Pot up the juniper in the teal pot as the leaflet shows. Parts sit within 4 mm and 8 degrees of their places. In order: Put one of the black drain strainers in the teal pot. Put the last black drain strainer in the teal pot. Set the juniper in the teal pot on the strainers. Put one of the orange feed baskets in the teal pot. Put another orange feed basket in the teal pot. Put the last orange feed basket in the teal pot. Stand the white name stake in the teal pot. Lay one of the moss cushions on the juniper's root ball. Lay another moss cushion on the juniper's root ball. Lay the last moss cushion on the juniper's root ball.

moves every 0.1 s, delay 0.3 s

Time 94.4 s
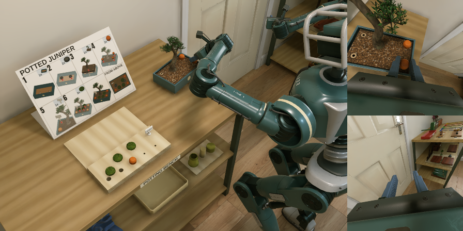C548 R623755643515530594599497485041e685715601 L518767576447572545563499578026e522718481

hold
hold
hold
L500500500500500500510
hold
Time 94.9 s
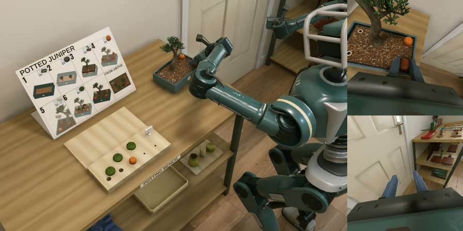C548 R623755643515530594599497485041e685715601 L518770576447572545563499578026e522719481

hold
hold
hold
hold
L501492498
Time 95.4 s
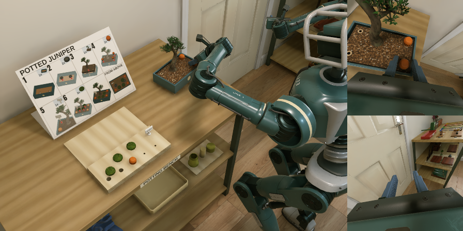C548 R623755643515530594599497485041e685715601 L518770576447572545563499578036e522719481

L502483496500500500508
L501476488
L498476478500501500500
L491480465501502501500
L486485455e488493452
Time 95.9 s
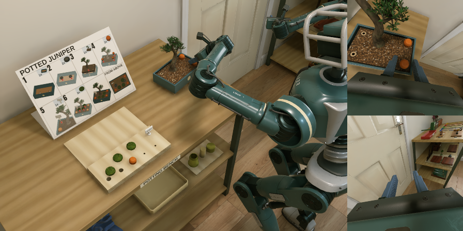C548 R623755643515530594599497485041e685715601 L519763572447572545563499577044e521717479

L482491450e489497446
L481495449500501500500e492502444
L480499449
L479500449
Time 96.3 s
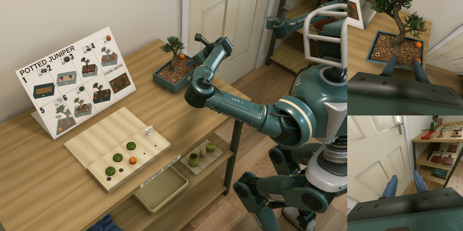C548 R623755643515530594599497485041e685715601 L514757556446570547565498576044e517714460

L479502449
L478503450500500501500
L478504450500501501500
L477504450
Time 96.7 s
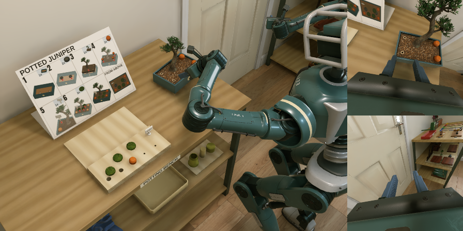C548 R623755643515530594599497485041e685715601 L505757535447570547565499576044e516719436

L477504450
L477504451
L477504451
L477504450
